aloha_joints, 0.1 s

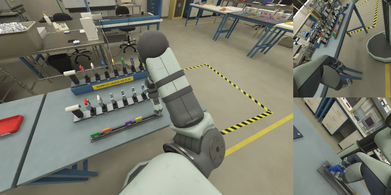R joints 131 4 -29 112 -26 -57 -172, 317 -324 50, 0 1 -100, -94 33 1, 6, tips 13 29 105, 20 48 106, 5 48 105, -8 34 55. L joints 157 26 -90 115 -65 -47 -100, 197 482 159, -8 9 -99, -61 79 12, 30, tips 13 -18 104, 17 -60 105, 3 -60 105, -11 -61 103. Torso joints 715. Base. Head -41 50. Camera 111 -49 603, 48 -42 -77, -66 -75 0
[2.739, 0.461, -1.563, 2.011, -1.131, -0.821, -1.750, 0.37, 0.013, -0.018, 0.104, 0.017, -0.060, 0.105, 0.003, -0.060, 0.105, -0.011, -0.061, 0.103, 2.279, 0.069, -0.500, 1.953, -0.450, -1.000, -3.001, 0.08, 0.013, 0.029, 0.105, 0.020, 0.048, 0.106, 0.005, 0.048, 0.105, -0.008, 0.034, 0.055, 0.715, 0.000, 0.000, 0.000, -0.715, 0.880]

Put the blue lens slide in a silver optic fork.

[2.739, 0.462, -1.563, 2.011, -1.131, -0.821, -1.750, 0.37, 0.012, -0.018, 0.104, 0.017, -0.060, 0.105, 0.003, -0.061, 0.106, -0.011, -0.061, 0.102, 2.286, 0.066, -0.500, 1.958, -0.451, -1.002, -3.001, 0.00, 0.014, 0.038, 0.102, 0.019, 0.044, 0.104, 0.005, 0.045, 0.103, -0.008, 0.034, 0.052, 0.715, 0.000, 0.000, 0.000, -0.715, 0.880]
